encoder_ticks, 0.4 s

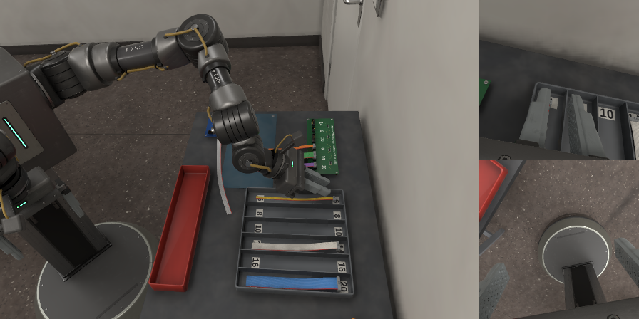R joints 150 -9 -132 96 -28 54 -157, 456 17 226, 0 0 -100, 0 -100 0, 110. L joints 107 46 -123 85 -57 -41 -16, 704 530 72, 64 53 -56, 64 -77 0, 19. Torso joints 628. Camera 992 66 774, -53 41 -74, 69 71 -10
3758,1949,543,3141,1726,2662,257,110,3269,2570,647,3017,1398,1583,1871,19,628

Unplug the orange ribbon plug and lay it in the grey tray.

3756,1949,543,3143,1726,2658,258,110,3310,2763,655,3131,1428,1573,1750,19,630
